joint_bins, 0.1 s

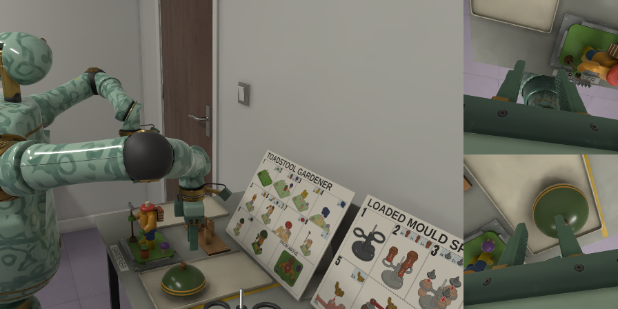R joints 115 40 -119 108 -107 82 -130, 475 -194 121, 0 0 -100, -17 -98 0, 38. L joints 122 42 -110 128 127 -90 113, 385 155 190, 1 -1 -100, 9 -100 2, 43. Torso joints 292. Base. Camera 194 -1164 654, 35 89 -29, 93 -37 1

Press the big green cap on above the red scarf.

128 128 128 128 128 128 128 88 129 138 127 127 130 124 119 99 128 128 128 128
